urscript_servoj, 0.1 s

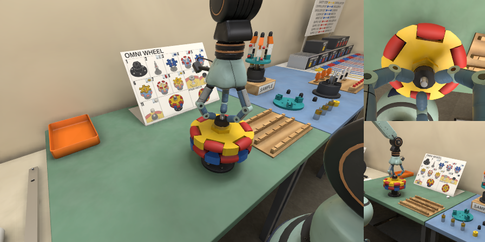R joints 22 -9 137 6 43 95, 248 -101 150, 0 1 -100, -51 -86 0, 35, tips 0 -25 132, 21 14 132, -25 9 132. Torso joints 211. Base. Camera 41 247 376, 61 -60 -51, -71 -71 -2
servoj([0.3821, -0.1631, 2.3875, 0.1024, 0.7591, 1.6581])
rq_move(192)
set_thumb([0.000, -0.025, 0.132])
set_index([0.021, 0.014, 0.132])
set_middle([-0.025, 0.009, 0.132])
set_torso([0.211])
set_base([0.000, 0.000, 0.0000])

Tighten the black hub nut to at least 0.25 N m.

servoj([0.4280, -0.1709, 2.3068, 0.1028, 0.8518, 1.5169])
set_index([0.022, 0.014, 0.132])
set_middle([-0.023, 0.011, 0.132])
